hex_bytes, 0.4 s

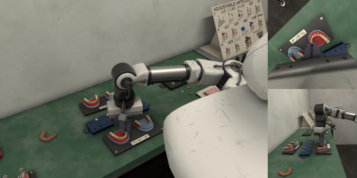R -36 650 639, -1 100 0, -98 -1 -19, 6. Base. Camera 689, -1 60 80, 100 1 0

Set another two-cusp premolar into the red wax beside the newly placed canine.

7FF7FC7857EF7FD803DAF800800800
